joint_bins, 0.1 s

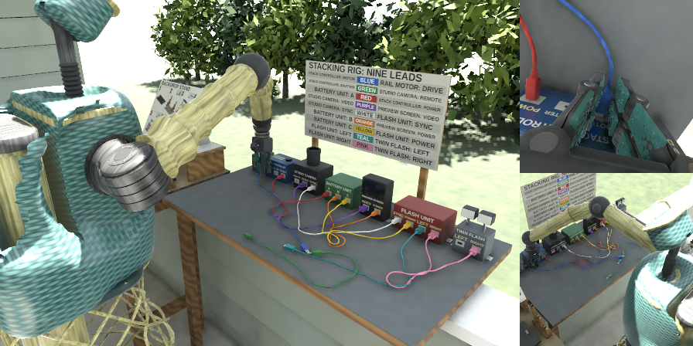R joints 112 -11 33 65 -33 -55 46, 855 167 53, -1 -1 -100, 3 100 -1, 16. Torso joints 658. Base. Camera -338 -1051 739, 64 67 -38, 71 -70 -2

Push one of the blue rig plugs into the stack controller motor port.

126 128 128 125 128 126 127 0 128 128 128 128
